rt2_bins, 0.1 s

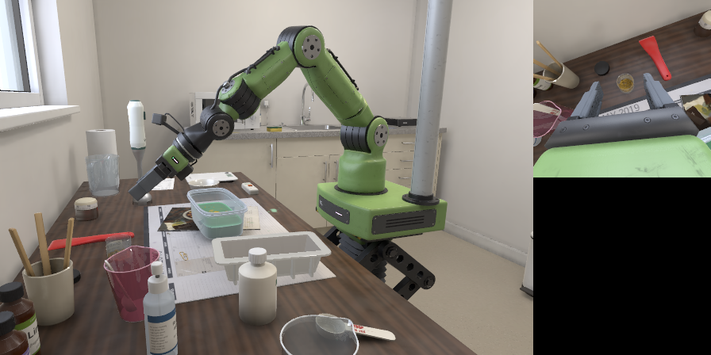R 621 51 169, 75 -14 -64, -18 -98 0, 72. Camera 603 873 367, -31 -93 -22, -95 32 1

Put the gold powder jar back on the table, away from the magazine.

1 128 128 128 128 128 128 59
